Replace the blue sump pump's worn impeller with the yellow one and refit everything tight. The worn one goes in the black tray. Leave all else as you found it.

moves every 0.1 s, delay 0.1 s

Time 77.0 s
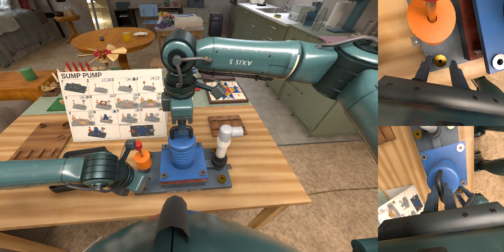C544 R495581327500600504507504400013e569529315 L460625310514594531592500461040e381558274

R499494499501500500500
hold
R500494500502500501500
R500494500503500501500
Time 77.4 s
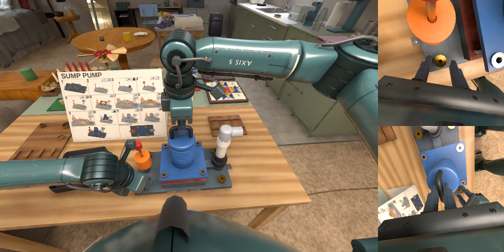C544 R494580327500600505507505400013e569529315 L460625310514594531592500461040e381558274

R500494500503500500500
R499494499503500500500
hold
R500494500502500500500
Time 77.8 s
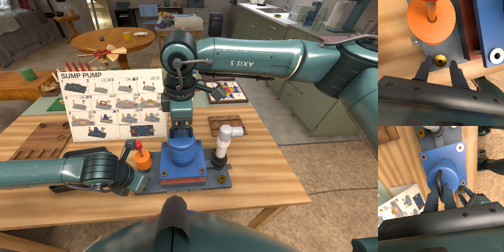C544 R494580327499600509507509401013e569528314 L460625310514594531592500461040e381558274

hold
hold
hold
R500496499
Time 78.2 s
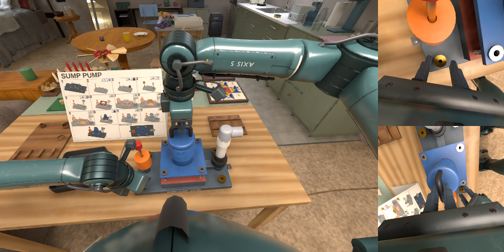C544 R494580328499599511507511401013e569528314 L460625310514594531592500461040e381558274

R500499499
R500501499
R500500499
R500499499
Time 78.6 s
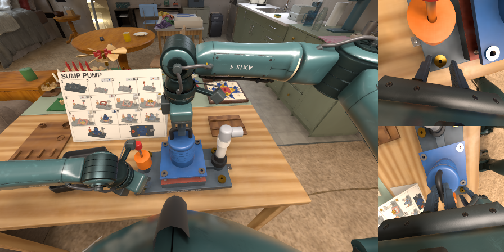C544 R494582328499599511507511401013e569529315 L460625310514594531592500461040e381558274

R500499499
R500500499
R500500499
R500500499
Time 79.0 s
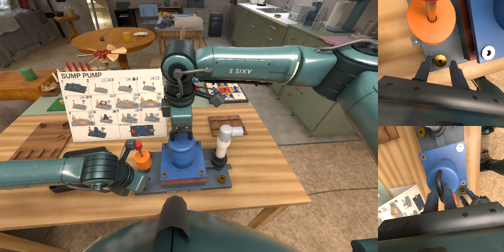C544 R494584328499599511507511401013e569530315 L460625310514594531592500461040e381558274

R500500499
R500500499
R500499499
R500499499
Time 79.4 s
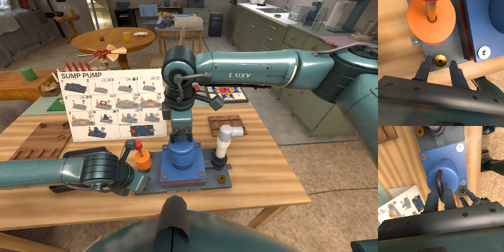C544 R494586328499599511507511401013e569531315 L460625310514594531592500461040e381558274

R500500499
R500500499
R500499499
R499499499
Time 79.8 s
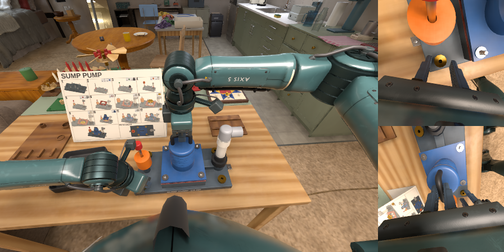C544 R494589328499599511507511401013e569532315 L460625310514594531592500461040e381558274

R499500499
R500500499
R501500499501500500500
hold
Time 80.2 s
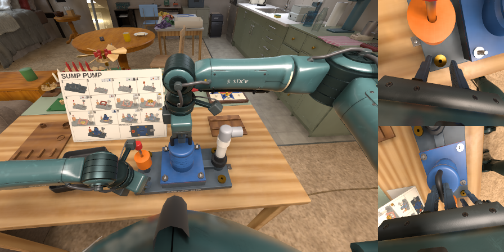C544 R494590328499599511507511401013e569533315 L460625310514594532592500461040e381558275

R500495499500500500500
hold
hold
hold
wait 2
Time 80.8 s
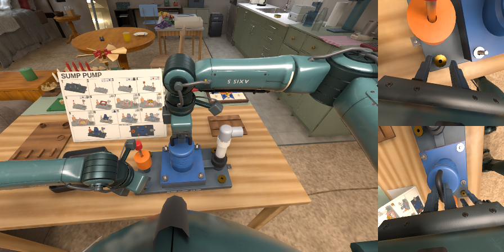C544 R494590328499599511507511401013e569533315 L460625310514594531592500461040e381558274

R500500500500500500528
hold
hold
R501501499
hold
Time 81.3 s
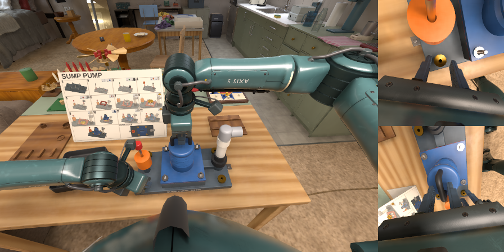C544 R494589328499599511507512401031e569533315 L460625310514594532592500461040e381558275

hold
R500497500499503500500
R500492500498508501500
R500486500498511502500
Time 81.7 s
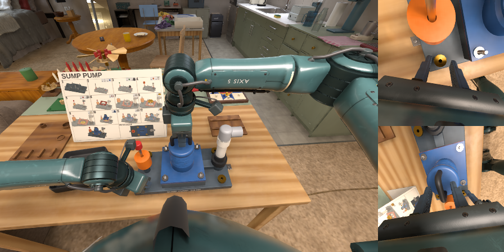C544 R494589328499599511506511401041e569533315 L460625310514594532592500461040e381558275

R500482500497513502500
R502481502496514502500
R505485504496516502500
R508490507496518502500
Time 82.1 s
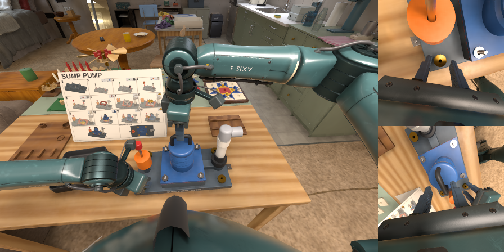C544 R494582328498600507486506401041e570530315 L460625310514594532592500461040e381558275

R510493510495519502500
R512496512495519501500
R514499513495518501500
R515502513495518501500
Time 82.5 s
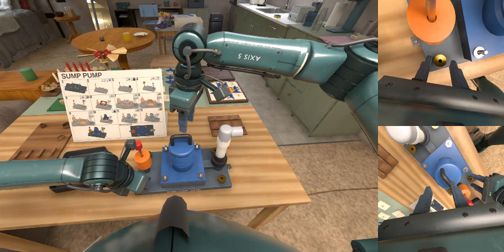C544 R499579332496600501459499409041e573530314 L460625310514594532592500461040e381558275

R515505513495518501500
R515507514495519500500
R515510514495519500500
R515513513495518500500
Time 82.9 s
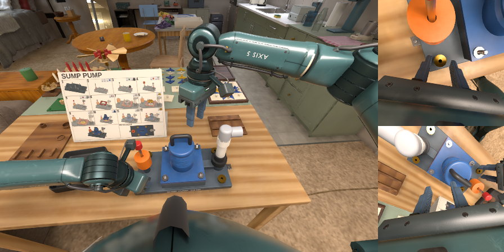C544 R505580338494600495436492424041e577532313 L460625310514594532592500461040e381558275

R514516511495518500500
R513518509495518499500
R512520509495518499500
R512522508495518498500
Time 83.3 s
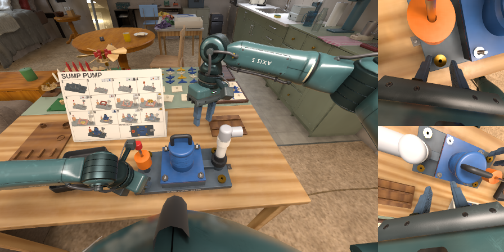C544 R511587343492599489417487445041e581536312 L460625310514594532592500461040e381558275

R512524507495518498500
R511525506494518498500
R510525505494518498500
R510526503495518498500
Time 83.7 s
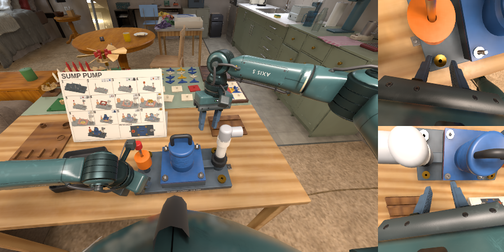C544 R517597346491598483405486471041e582541312 L460625310514594532592500461040e381558275

R510527501495518497500
R510526500494518497500
R508525499494518497500
R508524499494517497500
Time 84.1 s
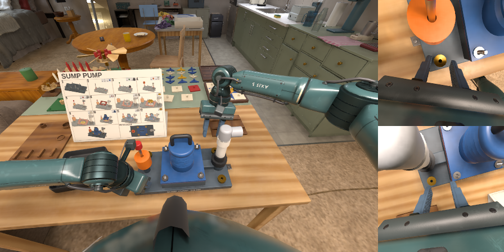C544 R521609346489597477401489499041e583547311 L460625310514594532592500461040e381558275

R508524498494517497500
R508522498495516497500
R507519498495514496500
R505516498495511497500
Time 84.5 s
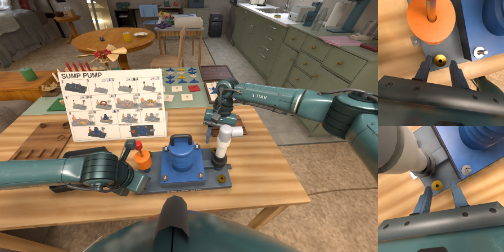C544 R524619346487595472404495526041e584552310 L460625310514594532592500461040e381558275

R504513498497509498500
R503509498498506498500
hold
hold
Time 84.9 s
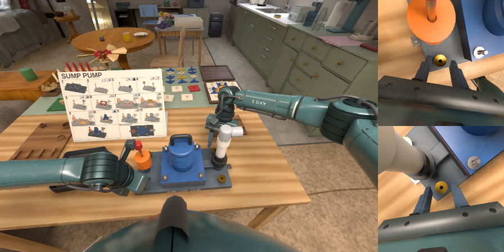C544 R526625345487594469408500539041e584555309 L460625310514594532592500461040e381558275

hold
R500509501
R500517501 L500501500
R500513500 L500510500
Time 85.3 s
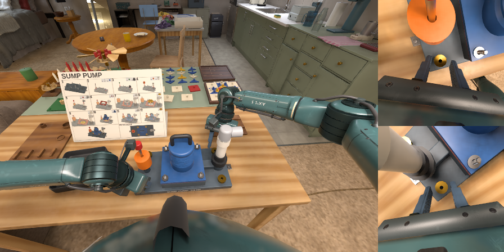C544 R527628345487594468408501539041e582556310 L460625310514594532592500461040e381558275

R500504500 L500517500
L500513500
hold
hold
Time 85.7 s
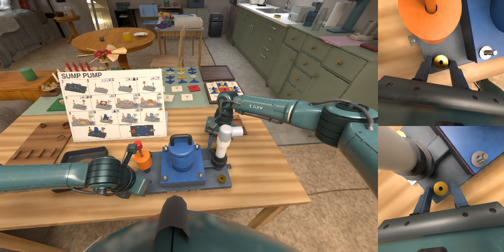C544 R527630345487594468408501539041e582557309 L460629310514594531592500461040e382560275

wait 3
L499500501
hold
L500500501
hold
hold
